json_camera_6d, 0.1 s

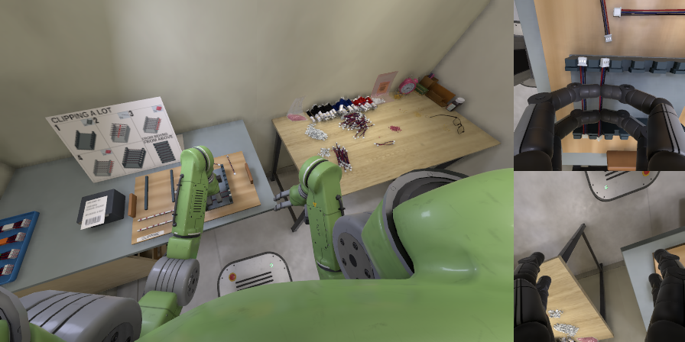R 148 123 626, 0 45 90, -100 -3 2, 126, tips 18 -79 144, 18 78 144, -18 78 144, -18 -78 144. L -176 103 715, -1 53 85, -31 -81 50, 0, tips 18 7 128, 18 -5 129, -18 -6 129, -18 8 132. Base. Camera 708, 0 -53 -85
{"right": {"position": [0.148, 0.123, 0.626], "rotation": [-0.034, 0.895, -0.445, -0.999, -0.029, 0.018], "gripper": 0.126, "thumb": [0.018, -0.079, 0.144], "index": [0.018, 0.078, 0.144], "middle": [-0.018, 0.078, 0.144], "ring": [-0.018, -0.078, 0.144]}, "left": {"position": [-0.176, 0.103, 0.715], "rotation": [-0.950, 0.263, -0.171, -0.314, -0.806, 0.502], "gripper": 0.000, "thumb": [0.018, 0.007, 0.128], "index": [0.018, -0.005, 0.129], "middle": [-0.018, -0.006, 0.129], "ring": [-0.018, 0.008, 0.132]}, "base": [0.000, 0.000, 0.000]}

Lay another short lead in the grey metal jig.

{"right": {"position": [0.148, 0.123, 0.626], "rotation": [-0.034, 0.895, -0.445, -0.999, -0.029, 0.018], "gripper": 0.126, "thumb": [0.018, -0.079, 0.144], "index": [0.018, 0.079, 0.144], "middle": [-0.018, 0.079, 0.144], "ring": [-0.018, -0.079, 0.144]}, "left": {"position": [-0.176, 0.103, 0.716], "rotation": [-0.950, 0.264, -0.169, -0.313, -0.806, 0.503], "gripper": 0.000, "thumb": [0.018, 0.006, 0.129], "index": [0.018, -0.002, 0.128], "middle": [-0.018, -0.004, 0.130], "ring": [-0.018, 0.001, 0.127]}, "base": [0.000, 0.000, 0.000]}
